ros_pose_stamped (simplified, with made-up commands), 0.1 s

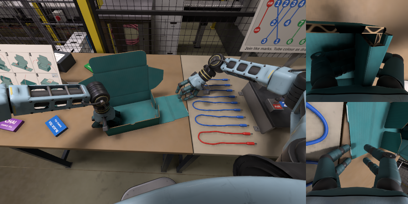R 494 -287 31, 2 62 -79, 3 79 62, 30, tips 19 -23 131, 19 23 131, -19 23 131, -19 -23 131. L 450 106 -3, 1 10 -99, -1 99 10, 3, tips 19 11 106, 19 -8 103, -19 -9 103, -19 10 104. Base. Camera 120 -21 568, 56 -16 -81, -28 -96 0
right_pose: {position: {x: 0.4941, y: -0.2869, z: 0.0310}, orientation: {x: 0.015, y: 0.945, z: 0.327, w: 0.003}}
right_gripper: {position: 0.0303}
right_thumb: {thumb_x: 0.0186, thumb_y: -0.0232, thumb_z: 0.1309}
right_index: {index_x: 0.0186, index_y: 0.0233, index_z: 0.1312}
right_middle: {middle_x: -0.0186, middle_y: 0.0230, middle_z: 0.1310}
right_ring: {ring_x: -0.0186, ring_y: -0.0229, ring_z: 0.1311}
left_pose: {position: {x: 0.4502, y: 0.1056, z: -0.0026}, orientation: {x: -0.003, y: 0.999, z: 0.052, w: 0.005}}
left_gripper: {position: 0.0028}
left_thumb: {thumb_x: 0.0185, thumb_y: 0.0111, thumb_z: 0.1055}
left_index: {index_x: 0.0186, index_y: -0.0079, index_z: 0.1028}
left_middle: {middle_x: -0.0186, middle_y: -0.0091, middle_z: 0.1026}
left_ring: {ring_x: -0.0186, ring_y: 0.0099, ring_z: 0.1037}
base: {forward: 0.0000, left: 0.0000, turn_left: 0.000}

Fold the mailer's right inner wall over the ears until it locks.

right_pose: {position: {x: 0.4958, y: -0.2775, z: 0.0272}, orientation: {x: 0.016, y: 0.946, z: 0.325, w: 0.004}}
right_gripper: {position: 0.0302}
left_pose: {position: {x: 0.4498, y: 0.1055, z: -0.0120}, orientation: {x: -0.003, y: 0.998, z: 0.055, w: 0.001}}
left_gripper: {position: 0.0000}
left_thumb: {thumb_x: 0.0185, thumb_y: 0.0016, thumb_z: 0.0977}
left_index: {index_x: 0.0186, index_y: 0.0036, index_z: 0.0939}
left_middle: {middle_x: -0.0186, middle_y: 0.0024, middle_z: 0.0938}
left_ring: {ring_x: -0.0186, ring_y: -0.0045, ring_z: 0.0927}
base: {forward: 0.0000, left: -0.0001, turn_left: 0.000}
